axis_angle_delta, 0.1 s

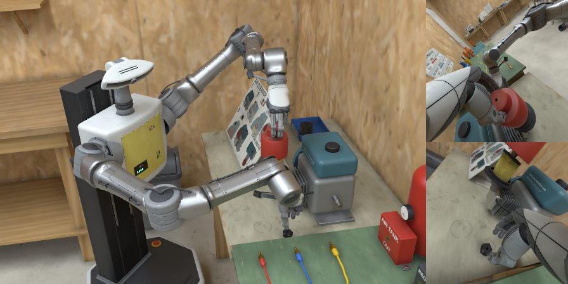R 696 13 70, 0 0 -100, -15 99 0, 43, tips 14 21 134, 25 80 135, 7 80 135, -11 44 72. L 582 146 314, 0 0 -100, -57 82 0, 46, tips 13 -18 134, 26 -80 135, 7 -80 135, -11 -47 60. Base. Camera 1143 -1070 1045, -48 72 -50, 85 53 -5

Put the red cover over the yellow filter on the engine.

right position: 0.0 0.0 0.0; gripper: 4.4; thumb: 0.0 0.0 0.0; index: 0.0 -0.1 0.0; middle: 0.0 0.0 0.0; ring: 0.0 0.0 0.0
left position: 0.0 0.0 -2.6; rotation: -0.94 -0.11 0.33 0.1; gripper: 3.1; thumb: 0.0 -1.8 -0.3; index: -0.1 0.9 -0.2; middle: -0.1 1.0 -0.3; ring: 0.0 0.0 0.0
base: 0.0 0.0 0.0
